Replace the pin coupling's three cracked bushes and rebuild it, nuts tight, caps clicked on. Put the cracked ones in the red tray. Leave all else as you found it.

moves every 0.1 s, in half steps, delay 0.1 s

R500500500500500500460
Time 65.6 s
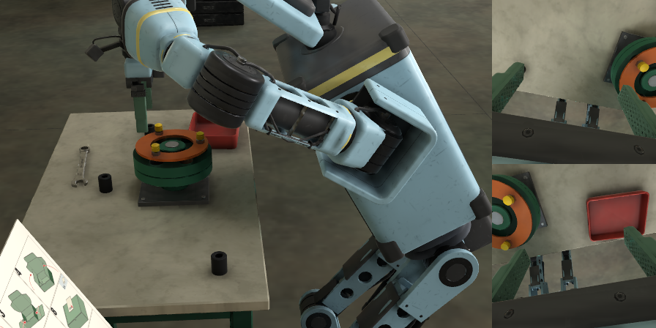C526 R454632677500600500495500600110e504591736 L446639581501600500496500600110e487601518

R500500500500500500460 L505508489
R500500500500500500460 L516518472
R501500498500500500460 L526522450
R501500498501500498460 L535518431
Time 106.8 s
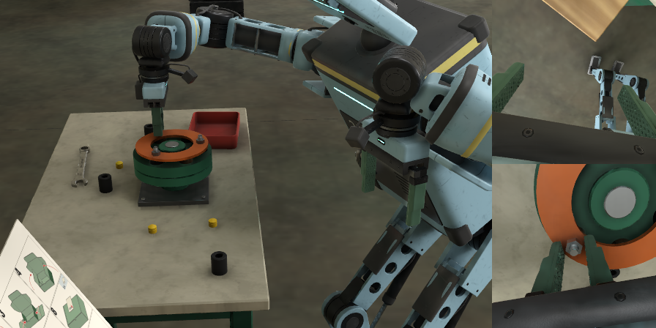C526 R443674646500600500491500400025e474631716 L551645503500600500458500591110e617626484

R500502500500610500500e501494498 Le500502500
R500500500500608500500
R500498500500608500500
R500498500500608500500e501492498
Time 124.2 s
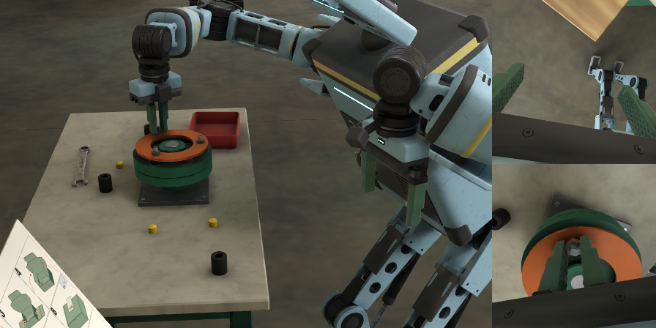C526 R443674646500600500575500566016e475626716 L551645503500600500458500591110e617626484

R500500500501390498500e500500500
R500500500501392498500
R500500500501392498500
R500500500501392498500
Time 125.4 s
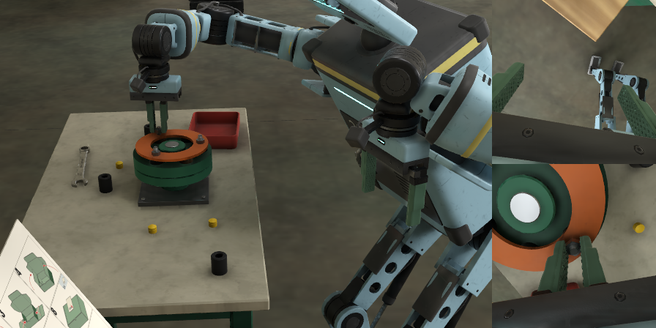C526 R443673646500600499400500501016e474629716 L551645503500600500458500591110e617626484

R500500500500390500500
R500500500500392500500
R500500500501392498500e500504500
R500500500500392500500
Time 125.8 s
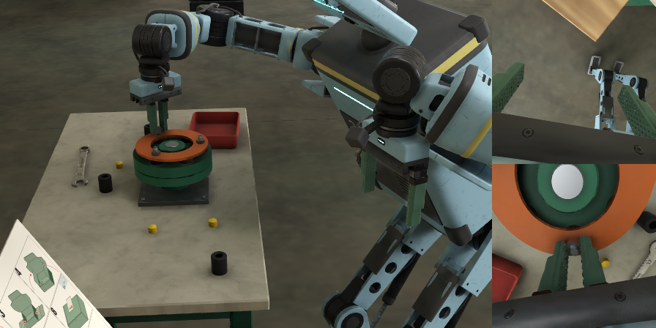C526 R443673646500600499430500429016e474630716 L551645503500600500458500591110e617626484

R500500500500392500500
R498500499501392498500e498502499
R498500499500398500500
R498496499500436500500
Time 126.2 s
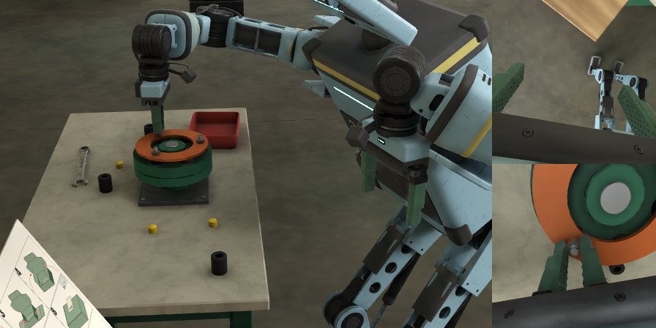C526 R443673646500600499502499400016e474631715 L551645503500600500458500591110e617626484

R500494500500476500500
R500494500500496500500
hold
hold
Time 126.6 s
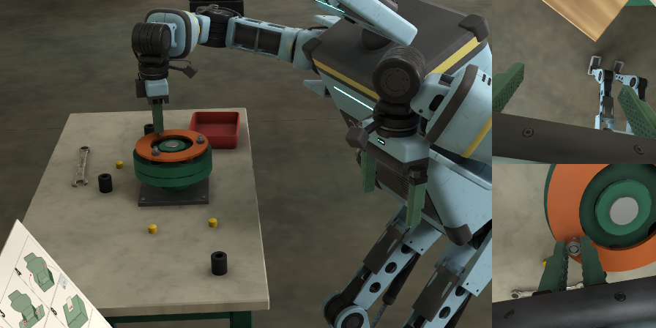C526 R443672646500600500521500402016e474631715 L551645503500600500458500591110e617626484

hold
R500480500
R498464503500506500500
R485468521502538501500e507482507
R469488542500574500500e512490521
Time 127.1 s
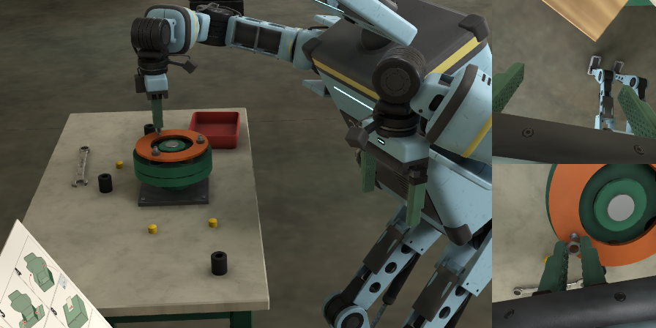C526 R443668646500600500519499402016e474629715 L551645503500600500458500591110e617626484

R462516556500594500500e515506531
R459540559500602500500e515516533
R460556555500604500500e513522529
R462562552502606501500e511520525
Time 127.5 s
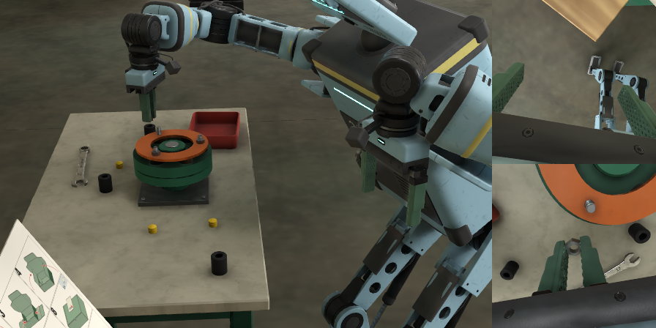C526 R436671657500600500457500410016e477630720 L551645503500600500458500591110e617626484

R468568548502604501500
R469570542500604503500
R474576536499604502500
R479578529500602500500
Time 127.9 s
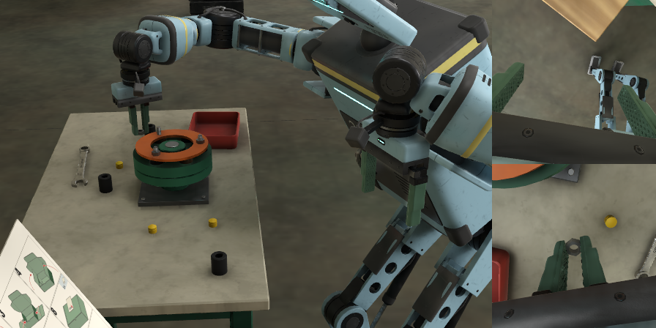C526 R428685667500600500406500466016e479635725 L551645503500600500458500591110e617626484

R486572519500588500500e502518504
R493562510500568500500e500512500
R498544503500538500500
R500532500
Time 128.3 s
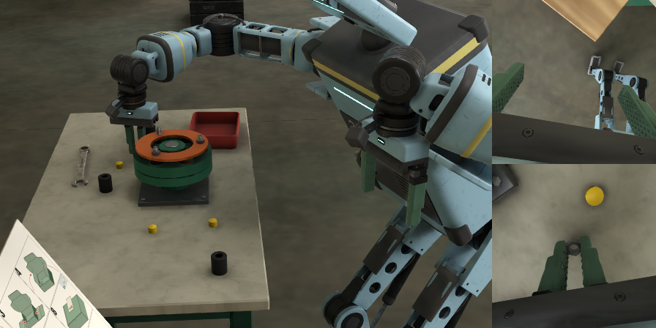C526 R425701672500600500404500529016e479639726 L551645503500600500458500591110e617626484

R500516500
hold
R500504500500500500500
hold
R500504500500500500514
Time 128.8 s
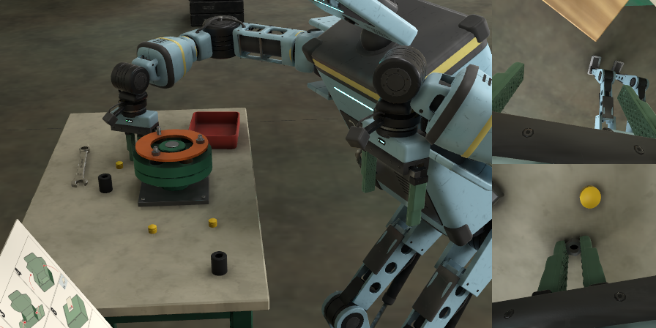C526 R425704672500600500406500535016e479641726 L551645503500600500458500591110e617626484

hold
hold
hold
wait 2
R500472500500506500500
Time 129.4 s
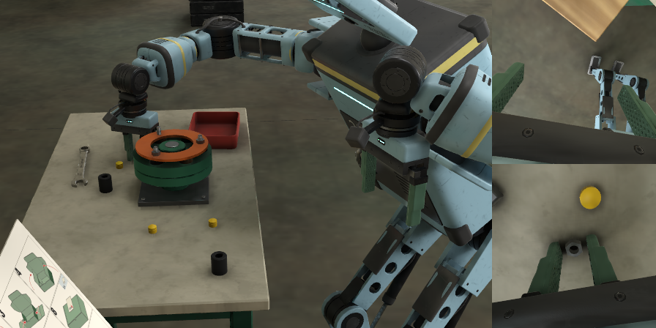C526 R425705672500600500406500535030e479641726 L551645503500600500458500591110e617626484

R501442498500518500503
R504416488500546500500
R509406477500574500500
R515404459500590500500e488464479
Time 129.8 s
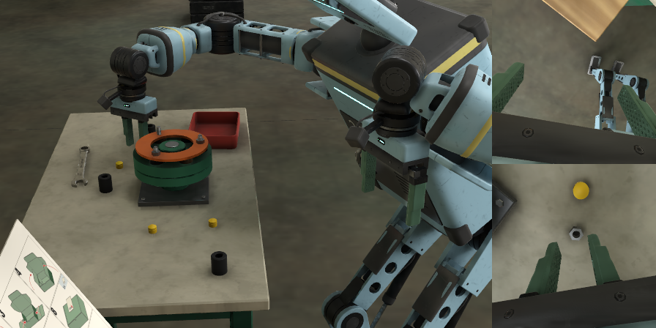C526 R425691670500600499418500557033e479638726 L551645503500600500458500591110e617626484

R521412444500594500500e483460468
R524424429500594500500e479464458 Le502496501
R527436421500592500500e476468448
R532448415501590498500e477472444
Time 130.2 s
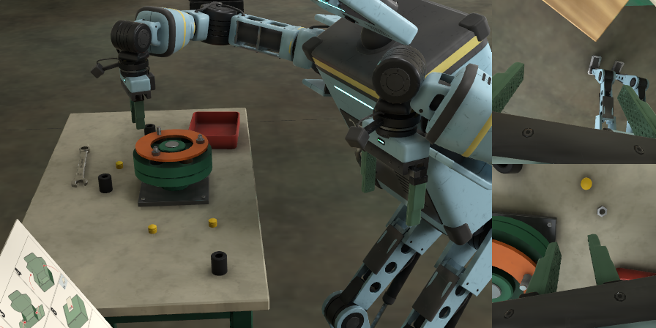C526 R430674657500600499472500596033e476630720 L551645503500600500458500591110e617625484

R533454410500590500500e479468440
R532464407500592500500
R534472406500592500500
R534480409500588500500
